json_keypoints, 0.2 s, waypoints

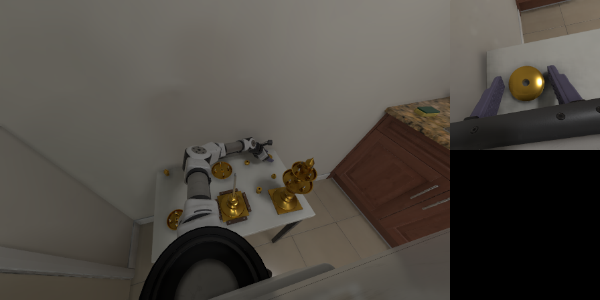R 767 -437 16, 3 -71 -70, -100 -4 0, 66. Base. Head -14 48. Camera 246 -19 748, 65 -16 -74, -25 -97 0
{"arm": {"points": [763.2, -351.2, 99.8, 809.8, -435.0, 15.9, 723.8, -438.7, 16.0]}, "base": [0.0, 0.0, 0.000], "head": [-0.249, 0.838]}

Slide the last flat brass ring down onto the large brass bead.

{"arm": {"points": [763.4, -351.0, 100.1, 796.4, -435.4, 16.1, 737.5, -438.0, 16.1]}, "base": [0.0, 0.1, 0.000]}
